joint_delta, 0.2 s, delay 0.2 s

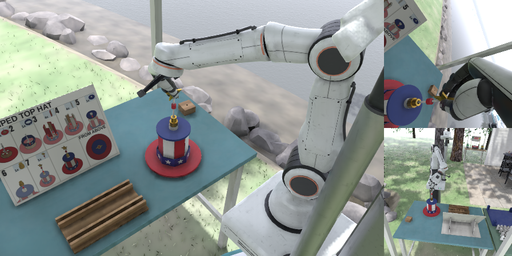R joints -23 0 116 -70 61 38, 580 48 1134, -3 -43 -90, 98 -18 5, 1, tips 22 55 176, 33 77 178, 8 77 177, -14 60 80, -31 60 72. Torso joints 573. Base. Camera -168 661 1857, 53 -51 -68, -66 -75 4

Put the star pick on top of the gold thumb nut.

R500507509493489520499t502517494i498490496m500493496r500500500l501500500 B500500500
